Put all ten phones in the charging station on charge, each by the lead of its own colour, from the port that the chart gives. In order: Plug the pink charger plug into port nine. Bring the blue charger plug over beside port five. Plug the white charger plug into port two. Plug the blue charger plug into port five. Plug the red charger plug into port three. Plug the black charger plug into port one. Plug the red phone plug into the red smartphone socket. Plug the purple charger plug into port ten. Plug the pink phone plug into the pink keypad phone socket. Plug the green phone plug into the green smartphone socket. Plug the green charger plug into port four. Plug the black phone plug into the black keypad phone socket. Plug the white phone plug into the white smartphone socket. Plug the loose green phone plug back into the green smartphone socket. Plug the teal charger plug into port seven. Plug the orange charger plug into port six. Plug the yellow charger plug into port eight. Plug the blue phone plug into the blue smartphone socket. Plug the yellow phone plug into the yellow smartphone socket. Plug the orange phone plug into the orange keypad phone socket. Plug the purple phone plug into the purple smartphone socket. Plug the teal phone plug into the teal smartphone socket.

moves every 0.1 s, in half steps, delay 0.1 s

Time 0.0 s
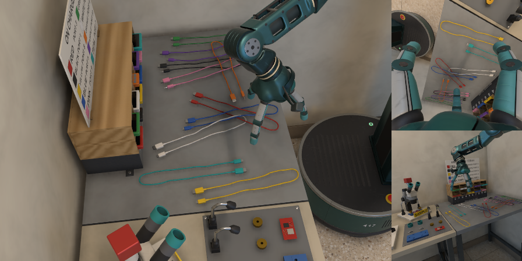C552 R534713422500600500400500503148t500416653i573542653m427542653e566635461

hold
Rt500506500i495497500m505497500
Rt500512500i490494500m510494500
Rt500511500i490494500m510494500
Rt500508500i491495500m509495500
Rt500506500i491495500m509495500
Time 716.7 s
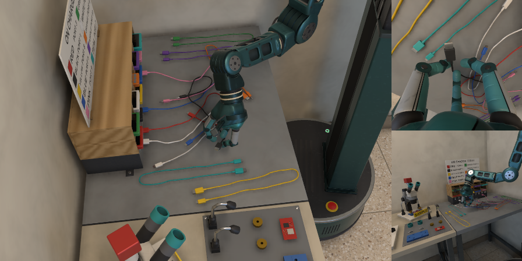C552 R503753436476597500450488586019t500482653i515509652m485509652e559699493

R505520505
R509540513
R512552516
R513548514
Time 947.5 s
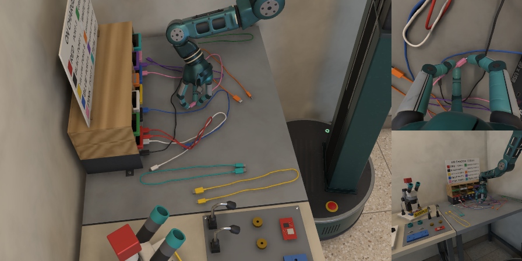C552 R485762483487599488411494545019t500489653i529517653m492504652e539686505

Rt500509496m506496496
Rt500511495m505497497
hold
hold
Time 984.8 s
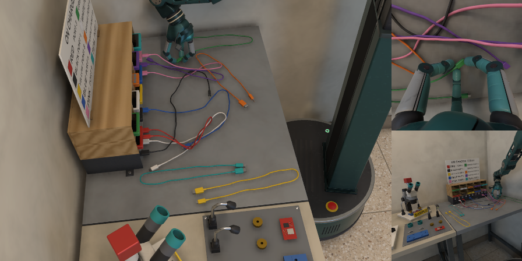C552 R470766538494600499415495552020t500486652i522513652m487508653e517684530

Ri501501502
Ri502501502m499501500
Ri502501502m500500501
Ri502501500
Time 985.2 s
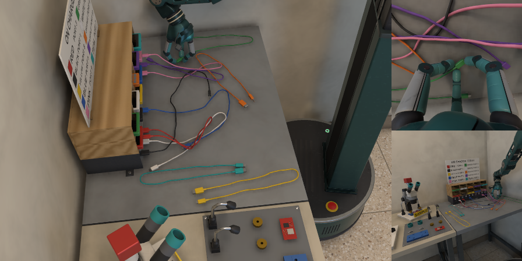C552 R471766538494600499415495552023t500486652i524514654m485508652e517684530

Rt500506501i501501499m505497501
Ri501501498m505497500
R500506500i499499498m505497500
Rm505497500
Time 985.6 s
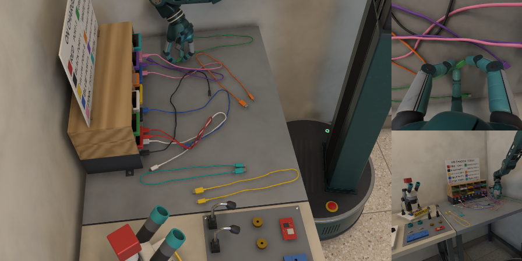C552 R471766538494600499415495552018t500491653i526515653m489507653e517684530

Ri496498499m505497499
Ri496498500m507496498
Ri496497501m509495496
hold
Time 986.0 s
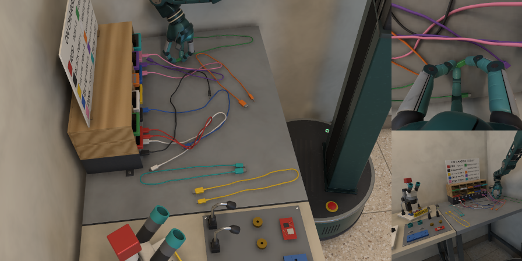C552 R471766539494600499415495552016t500490654i524514652m491505654e517684530

Rt500503499i499499500m506497496
Rt500504500m507496496
Rm508495495
Rm510494494
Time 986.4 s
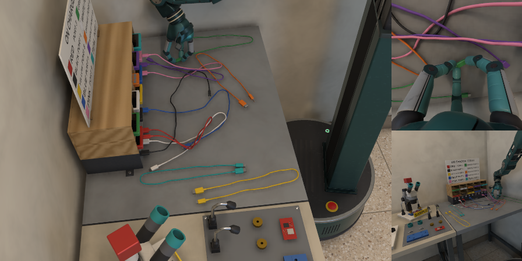C552 R471766539494600499415495552016t500491654i525514653m490505654e518684530

hold
hold
R501502498
R501496498
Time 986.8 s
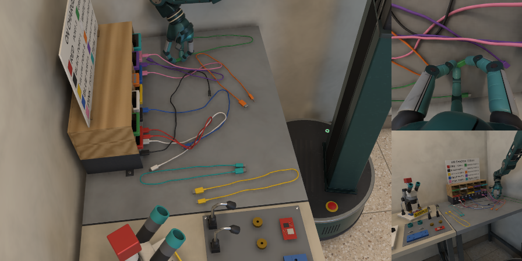C552 R471766538494600499415495552015t500491655i525514653m491505653e518685529

R499494498m505497497
R500496500m507496496
Rm509495495
Rt500504499m510494494
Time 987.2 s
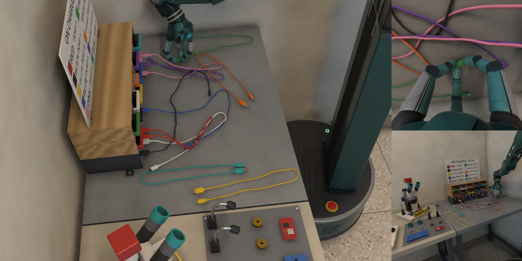C552 R471765538494600499415495552014t500491655i523514653m492505653e519686529

hold
R498494499t500505499m510494494e498490499
R498480499e498476499
R500466500m499500500e500464500
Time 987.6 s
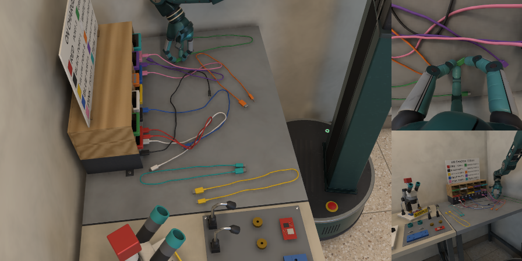C552 R470763538494600499415495552012t500491656i523513653m495503651e518683529

R502464499e500462500
R502472499e500470500
R500488500t500504499m502499499e500488500
Rt500504500m504498498
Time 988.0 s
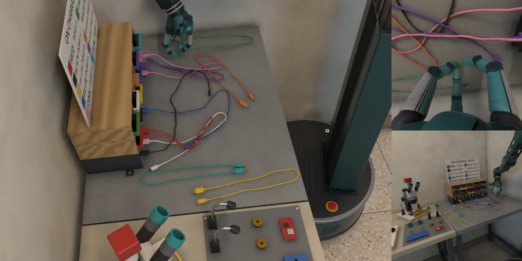C552 R471757538494600499415495552010t500494655i523513653m493504652e519677529

Rm503498499
Rm502499499
Rm502499499
Rm502499499
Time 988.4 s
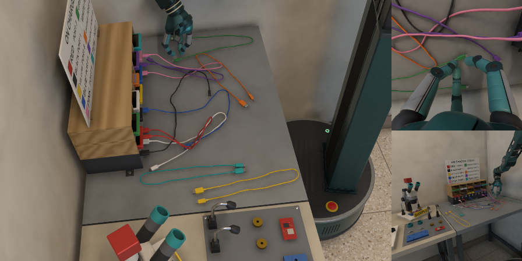C552 R471757538494600499415495552011t500494657i523513653m492504652e519678529

hold
hold
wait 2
Rt500498499i504502500m496502500
Rt500494500m495503500
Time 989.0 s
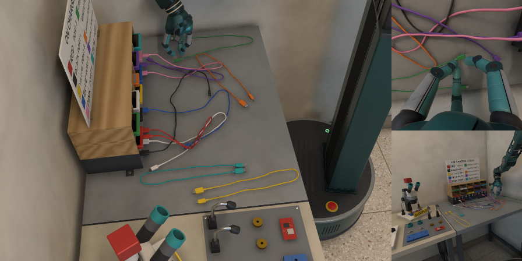C552 R471757538494600499415495552012t500494656i524514653m492505652e519678529

Rm495503500
Rt500494500
Rt500494499
Rt500494499
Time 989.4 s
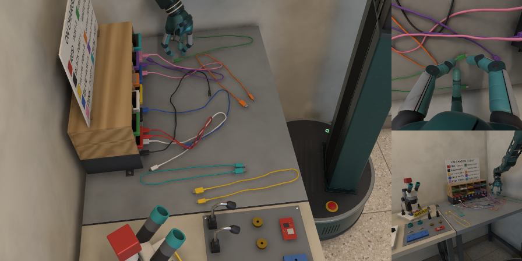C552 R471757538494600499415495552023t500486656i527516653m487508652e519678529

Rt500494499
Rt500499498
Rt500502497
Rt500502498
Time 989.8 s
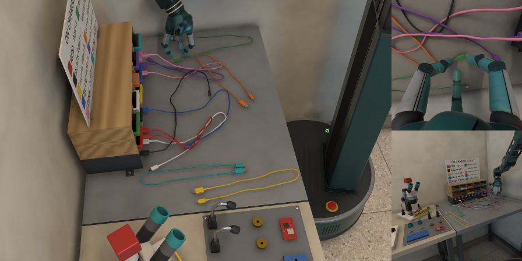C552 R471757538494600499415495552025t500484653i527516653m487508652e519678529

hold
hold
R501500502502518499500
R501500504503532497500
R501500504502524499500
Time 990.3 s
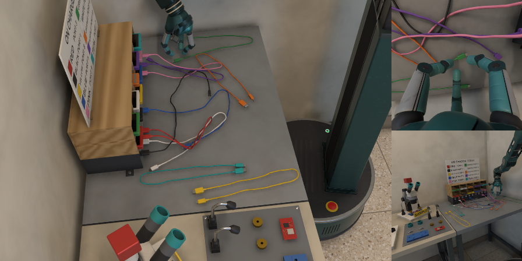C552 R471757539495600501421496562025t500484653i527516653m487508652e519678530

hold
R502500501500502500500
R500500500
hold
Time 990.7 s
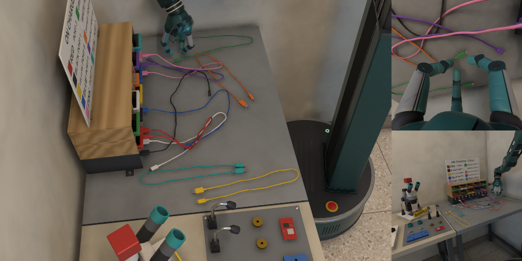C552 R471757539495600502424495565025t500484653i527516653m487508652e520679530

hold
hold
R500510500e498508499
R500526500e498524499
R500536500e500538500
